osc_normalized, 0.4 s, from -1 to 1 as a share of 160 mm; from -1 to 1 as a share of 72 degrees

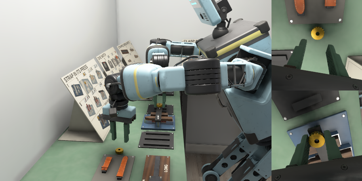R 385 26 68, 0 0 -100, -99 16 0, 29. L 526 350 58, 0 0 -100, 96 -29 0, 39. Base. Camera 379 1185 500, 10 -95 -30, -100 -10 -2

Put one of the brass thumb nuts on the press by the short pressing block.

[-0.001, 0.001, -0.015, 0.001, 0.000, -0.160, 1.00, 0.000, 0.000, 0.000, 0.000, 0.000, 0.000, 0.29, 0.000, 0.000, 0.000]
